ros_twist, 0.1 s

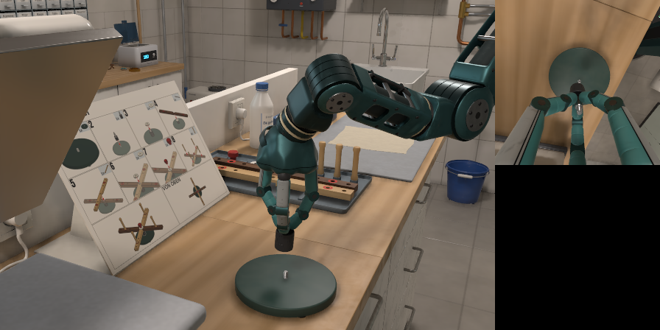R 244 487 123, 0 0 -100, -99 -16 0, 6, tips 0 -9 151, 10 6 152, -11 6 152. Base. Camera -286 1013 481, 72 -61 -33, -64 -77 1

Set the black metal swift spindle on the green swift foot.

twist: {linear: {x: -0.006, y: -0.001, z: -0.046}, angular: {x: 0.01, y: 0.10, z: 0.00}}
gripper: {position: 0.000}
thumb: {thumb_x: 0.000, thumb_y: 0.000, thumb_z: 0.000}
index: {index_x: 0.000, index_y: 0.000, index_z: 0.000}
middle: {middle_x: 0.000, middle_y: 0.000, middle_z: 0.000}
cmd_vel: {linear: {x: 0.000, y: 0.000}, angular: {z: 0.00}}
